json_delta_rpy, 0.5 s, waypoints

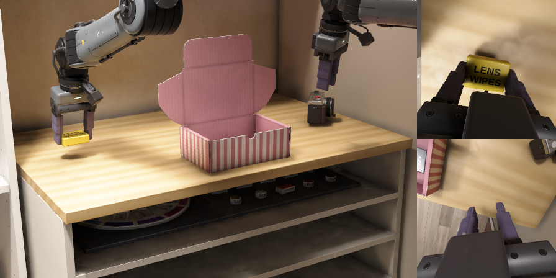R 344 -238 161, 17 0 -99, 49 -87 9, 32. L 573 328 57, 20 1 -98, 5 -100 0, 64. Base. Camera -960 805 527, 84 -46 -29, -48 -87 -1

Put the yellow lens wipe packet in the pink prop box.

{"right": {"position": {"x": -0.2, "y": -0.3, "z": 0.0}}, "left": {"position": {"x": -101.7, "y": -50.8, "z": 52.5}, "rotation": {"roll": 4.8, "pitch": 8.4, "yaw": 29.0}, "grip": 0.64}}
